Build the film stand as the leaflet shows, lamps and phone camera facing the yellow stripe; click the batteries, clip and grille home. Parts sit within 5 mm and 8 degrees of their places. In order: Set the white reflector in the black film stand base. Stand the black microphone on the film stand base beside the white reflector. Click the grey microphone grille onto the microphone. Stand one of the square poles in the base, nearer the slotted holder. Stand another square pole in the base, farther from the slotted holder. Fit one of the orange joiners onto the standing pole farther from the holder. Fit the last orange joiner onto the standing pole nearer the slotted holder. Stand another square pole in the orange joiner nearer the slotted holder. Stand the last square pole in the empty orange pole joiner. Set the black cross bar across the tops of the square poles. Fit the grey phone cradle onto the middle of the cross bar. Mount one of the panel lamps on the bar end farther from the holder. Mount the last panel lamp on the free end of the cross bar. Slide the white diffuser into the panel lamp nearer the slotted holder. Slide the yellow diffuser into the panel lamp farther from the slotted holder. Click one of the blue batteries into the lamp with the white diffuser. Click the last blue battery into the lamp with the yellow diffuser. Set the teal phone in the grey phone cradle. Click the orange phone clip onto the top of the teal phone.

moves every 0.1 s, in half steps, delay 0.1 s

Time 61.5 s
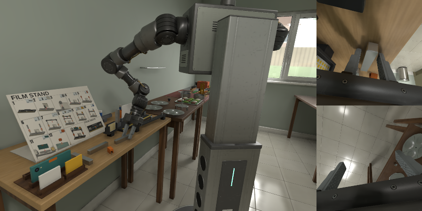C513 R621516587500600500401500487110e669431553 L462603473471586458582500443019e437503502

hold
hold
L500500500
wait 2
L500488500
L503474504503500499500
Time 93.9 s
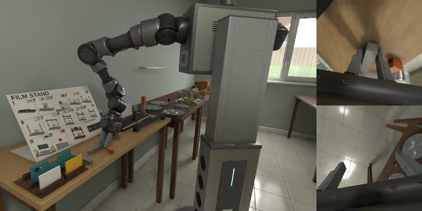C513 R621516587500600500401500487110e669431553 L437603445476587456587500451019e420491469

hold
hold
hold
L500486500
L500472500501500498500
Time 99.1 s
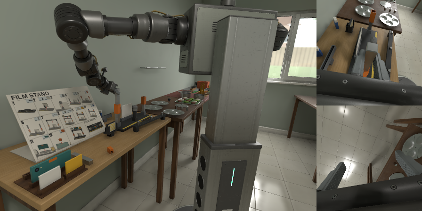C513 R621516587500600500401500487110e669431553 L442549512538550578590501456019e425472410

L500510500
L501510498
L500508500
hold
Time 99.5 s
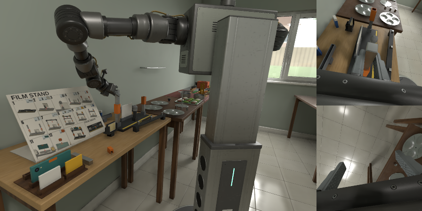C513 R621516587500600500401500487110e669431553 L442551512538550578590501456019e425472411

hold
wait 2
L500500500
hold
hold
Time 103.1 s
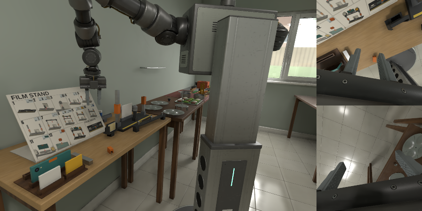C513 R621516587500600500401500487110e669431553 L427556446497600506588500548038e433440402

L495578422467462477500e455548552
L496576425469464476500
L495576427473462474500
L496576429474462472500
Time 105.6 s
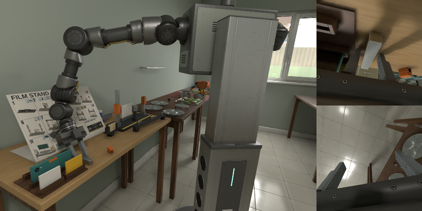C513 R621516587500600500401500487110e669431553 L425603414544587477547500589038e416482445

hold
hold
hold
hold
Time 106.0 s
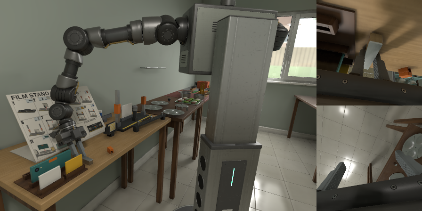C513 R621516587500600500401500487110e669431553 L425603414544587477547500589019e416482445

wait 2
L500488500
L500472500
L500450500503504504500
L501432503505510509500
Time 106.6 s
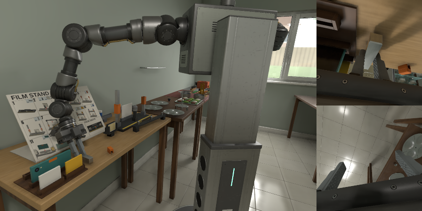C513 R621516587500600500401500487110e669431553 L425596415542588477548499588020e416475442

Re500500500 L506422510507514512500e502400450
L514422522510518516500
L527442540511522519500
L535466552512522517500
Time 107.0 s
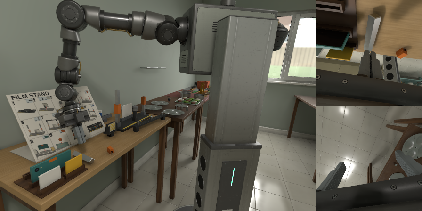C513 R621516587500600500401500487110e669431553 L429583420528594479560500580000e417456432

L526486534509514509500
L508498511504504502500
hold
hold
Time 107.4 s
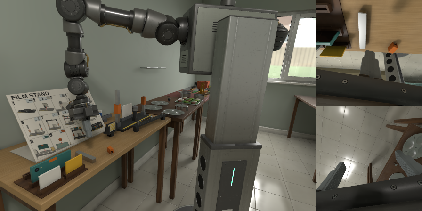C513 R621516587500600500401500487110e669431553 L431582423525595480563500577000e418453431

L499506497499498497500
L496514494495494496540
L493532488490490489540
L489546481488486483540
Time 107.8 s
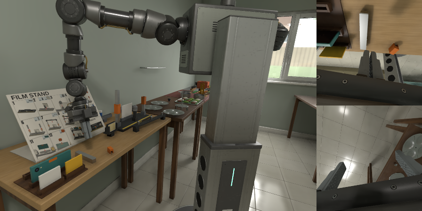C513 R621516587500600500401500487110e669431553 L430585422529593478560500580017e417457434

L485554480488484483528
L486552482490486484500
L493540488492490489500
L496524494495494493500
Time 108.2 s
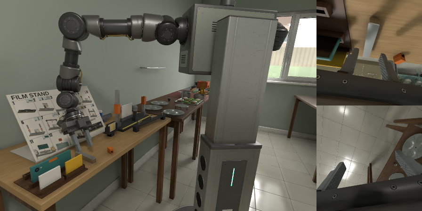C513 R621516587500600500401500487110e669431553 L427595418542587475552499586045e416472441

L499510497
hold
hold
hold
L500506500
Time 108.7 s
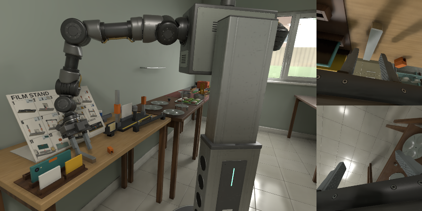C513 R621516587500600500401500487110e669431553 L427597418543586475551500586045e416474442

L500512500499498502500
L500522500
L499528502
L500526500
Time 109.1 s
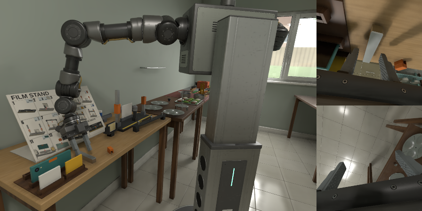C513 R621516587500600500401500487110e669431553 L427601418543587475550500587045e416478443

L500518500
hold
L500502500
L500500500500500500460
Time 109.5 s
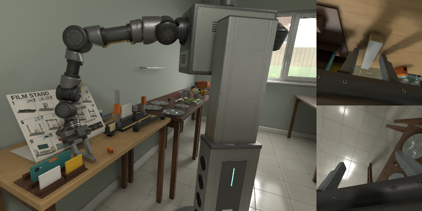C513 R621516587500600500401500487110e669431553 L427603418543587475550500586045e416480444

L500500500500500500460
L500500500500500500460
L500500500500500500460
hold
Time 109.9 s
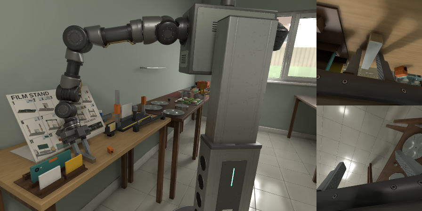C513 R621516587500600500401500487110e669431553 L427603418543587475550500586019e416480444

hold
hold
hold
L501486498
L500470500
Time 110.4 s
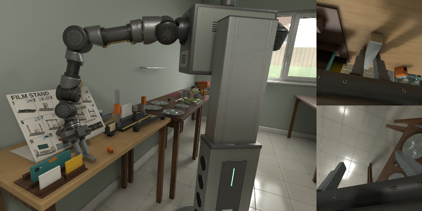C513 R621516587500600500401500487110e669431553 L427603418543587475550500586019e416479444

L500446500502500501500
L503428504503502504500
L510420511504508506500
L518424527506514510500
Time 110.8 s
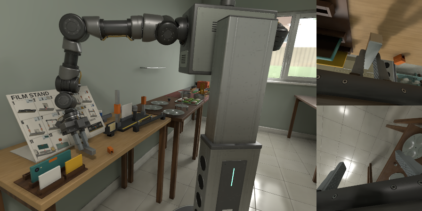C513 R621516587500600500401500487110e669431553 L428589419540588475552500585019e416465438

L534446545511518514500
L548466565515522519500
L559486581516526521500e505480485
L564496588519528520500e501504498
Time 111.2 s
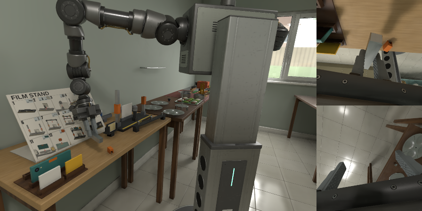C513 R621516587500600500401500487110e669431553 L438581434522595480567500574019e417454432

L568502595522528519500e497520507
L566500594522526519500
L558494601522528519500
L547488605523528518500
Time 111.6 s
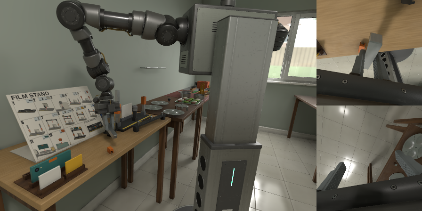C513 R621516587500600500401500487110e669431553 L450581451507599490579500562019e416460435

L534480609525528517500
L525472614526528515500
L518468615524528514500
L516466619527528513500
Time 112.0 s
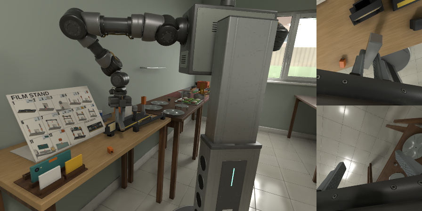C513 R621516587500600500401500487110e669431553 L455576474496600507590500544019e415467442

L516466619528526511500
L517466617529526509500
L516464619529528509500
L518464620528528507500
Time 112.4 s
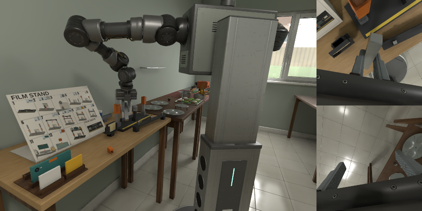C513 R621516587500600500401500487110e669431553 L459569499492596528597500526019e415473449

L521464619529528505500
L520464616529528505500
L520462616530528503500
L522460617530526501500e501506525
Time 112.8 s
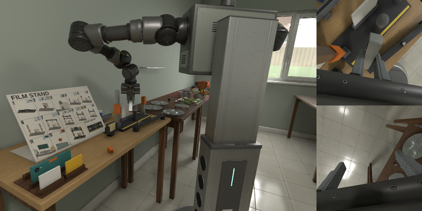C513 R621516587500600500401500487110e669431553 L463560526498587550600500504019e415476455

L522460617531526500500
L523460618530528497500
L523462613530528497500
L523460613531528495500
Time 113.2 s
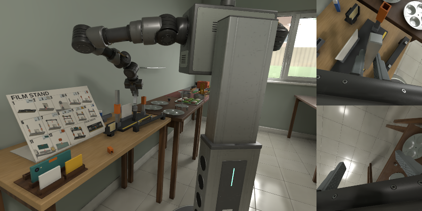C513 R621516587500600500401500487110e669431553 L467553548509576565599500486019e416479461

L521462612529528494500
L523460613528528492500
L523466609527526491500
L523474600527524491500
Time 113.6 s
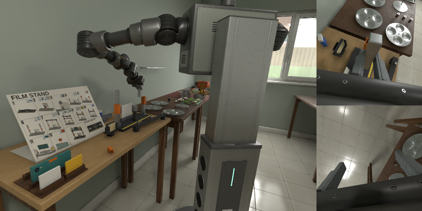C513 R621516587500600500401500487110e669431553 L472545571526561575594500467019e418484470

L518488582521520493500
L512502559516514494500e514522536
L507514532509508495500
L503518512504504497500
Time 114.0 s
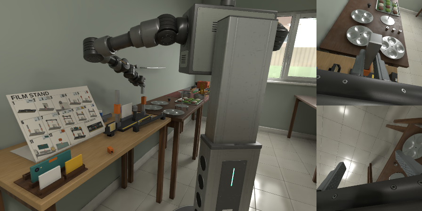C513 R621516587500600500401500487110e669431553 L475545584537550578590500457019e421489477

hold
hold
hold
hold
L504504497
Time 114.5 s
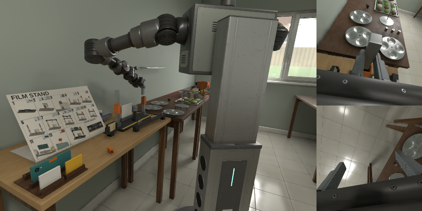C513 R621516587500600500401500487110e669431553 L475546585538550578590500456019e421490478

L509508495
L512510494
L510508494
hold
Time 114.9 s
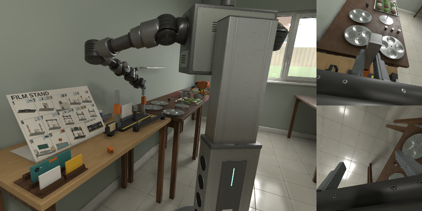C513 R621516587500600500401500487110e669431553 L477548583538550578590500456019e422491478

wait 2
L500500500
L500502500
L500504500500502500500
L500508500
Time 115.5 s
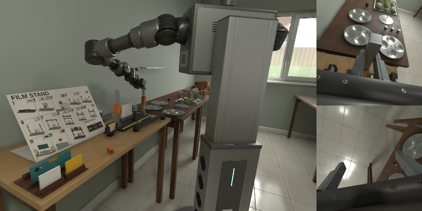C513 R621516587500600500401500487110e669431553 L477549583538550578590500456019e422491478

L500510500
L500512500
L501510498
L501510498
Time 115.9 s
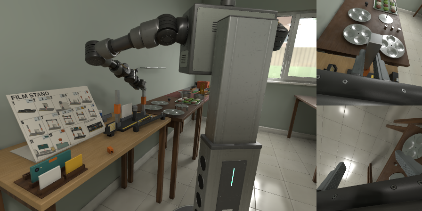C513 R621516587500600500401500487110e669431553 L477551584539550577590500455019e422492478

L500510500
L500512500
L500512500
L500510500
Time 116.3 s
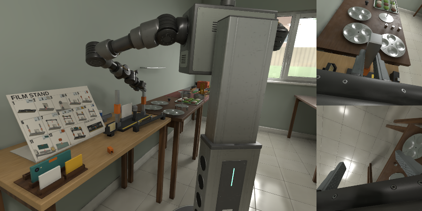C513 R621516587500600500401500487110e669431553 L477554583539550577590500456019e423494478

L500510500
L501510498
L501512498
L500512500
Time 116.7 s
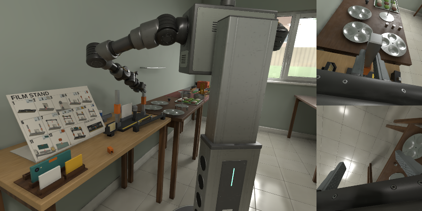C513 R621516587500600500401500487110e669431553 L477556583539550577590500455019e423495479

L500508500
hold
L500502500
hold
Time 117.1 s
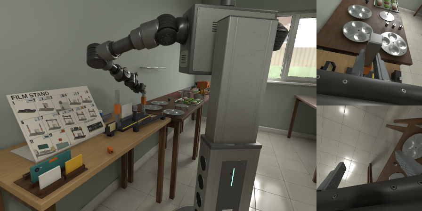C513 R621516587500600500401500487110e669431553 L477557583539550578590500455019e423495479

hold
L500502500500500500513
hold
hold
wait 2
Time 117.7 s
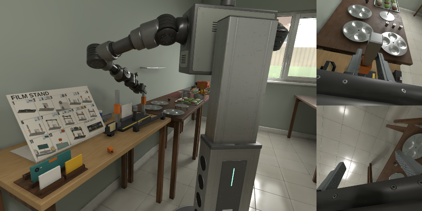C513 R621516587500600500401500487110e669431553 L477557583539550578590500455032e423496479

hold
L500492500
L500482500
L500462500
L500440500
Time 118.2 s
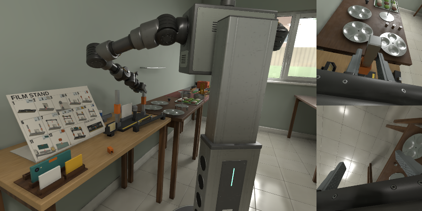C513 R621516587500600500401500487110e669431553 L477553584538550578590500456032e423494478

L503424495496500503500
L504416491491500505500
L510424478483502507523
L516448463477504511500
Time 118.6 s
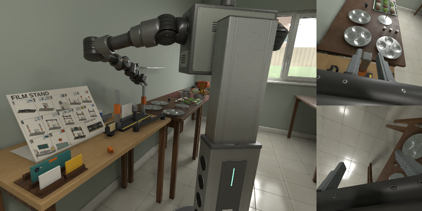C513 R621516587500600500401500487110e669431553 L478537581537556574589500455036e420485477

L522484449471504515500
L526518437467504518500
L528546433465506518500e508488535
L525564434465506518500e516496545
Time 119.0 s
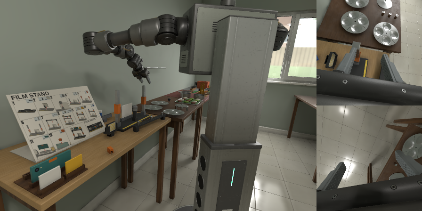C513 R621516587500600500401500487110e669431553 L483539569532574560588500453055e420480481

L525576439465506518500
L521582442465504518500
L522582440464504520500
L520578441465504521500
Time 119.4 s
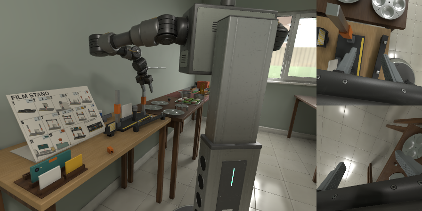C513 R621516587500600500401500487110e669431553 L487555557522590538587500450055e425483492

L521578442465506521500
L520580441465506521500
L521578443468504520500e549520568
L520580445471504519500e554516568
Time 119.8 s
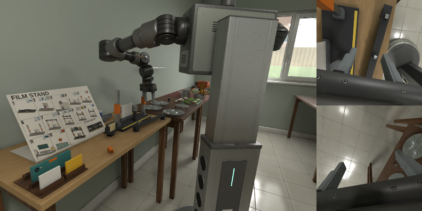C513 R621516587500600500401500487110e669431553 L491571545510598515585500447055e434488506

L515576454474504517500e550508562
L510570465481502513500e543516545
L505554480488500507500
L503538488
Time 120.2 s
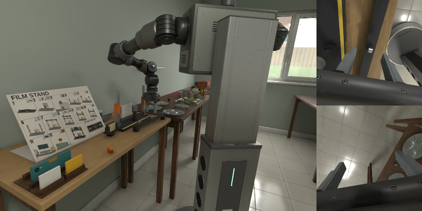C513 R621516587500600500401500487110e669431553 L494586538500600501584500445055e443492515

L500522496
hold
hold
hold
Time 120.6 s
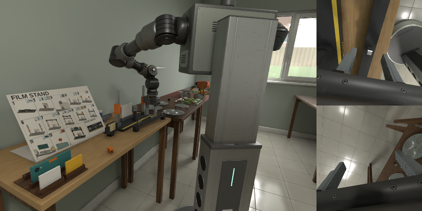C513 R621516587500600500401500487110e669431553 L494588537500600500584500445055e443493515

hold
hold
L501506498499500502500
L501514498
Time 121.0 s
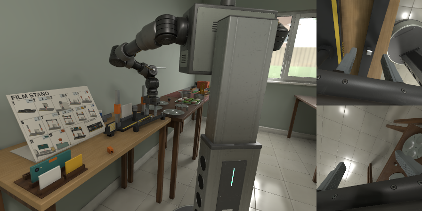C513 R621516587500600500401500487110e669431553 L494589537500600500584500445055e444494515

L501524498
L500532500
L500538500
L500540500
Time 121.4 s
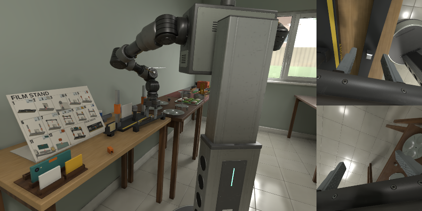C513 R621516587500600500401500487110e669431553 L494595537500600500584500445055e445498515

L500532500
L500522500
hold
L500502500
